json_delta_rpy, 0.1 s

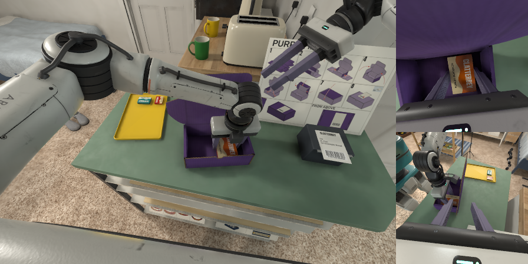R 573 -145 233, -21 67 -71, 97 24 -5, 55. L 470 -48 21, 20 4 -98, 21 -98 0, 69. Base. Head 8 52. Camera 145 10 500, 61 8 -79, 13 -99 0

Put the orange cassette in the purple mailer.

{"left": {"grip": 0.63}}
